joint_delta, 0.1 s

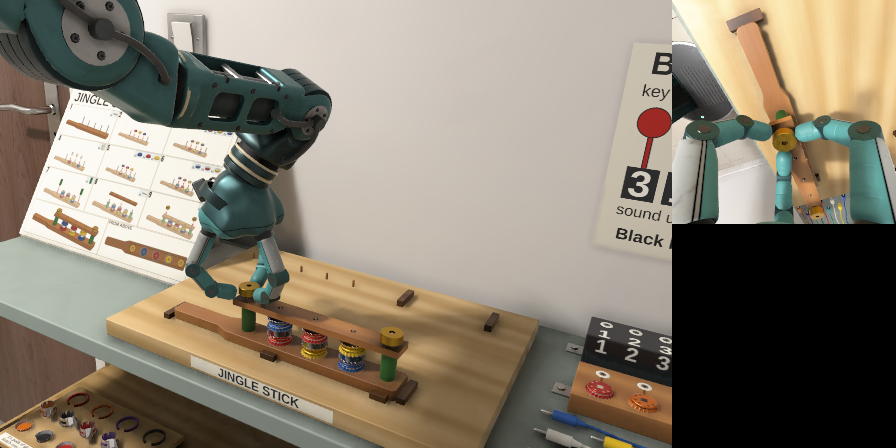R joints 10 40 41 21 -108 39, 536 -52 87, 6 -6 -100, 67 -73 9, 30, tips 0 -24 136, 20 11 136, -20 11 136. Torso joints 827. Base. Camera 16 -461 414, 82 46 -33, 50 -86 5

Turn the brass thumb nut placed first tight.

R473542419356475229501t500500500i500500500m500500500 B500500500
